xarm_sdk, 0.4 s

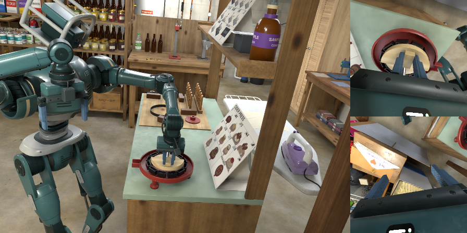R 373 -239 409, 0 0 -100, 26 97 0, 110. L 516 145 133, -13 16 -98, -81 -58 2, 23. Base. Camera 1043 -725 798, -47 79 -41, 83 54 9
right.set_servo_cartesian([372.7, -238.7, 408.6, -179.8, -0.1, 165.0])
right.set_gripper_position(850)
left.set_servo_cartesian([515.6, 144.6, 133.0, 179.1, 11.7, -54.6])
left.set_gripper_position(181)
base.move(0.0, 0.0, 0.0)

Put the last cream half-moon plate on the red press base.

right.set_servo_cartesian([372.3, -238.8, 408.6, -179.8, -0.1, 165.0])
left.set_servo_cartesian([515.5, 144.6, 117.0, 179.2, 11.5, -54.6])
left.set_gripper_position(4)
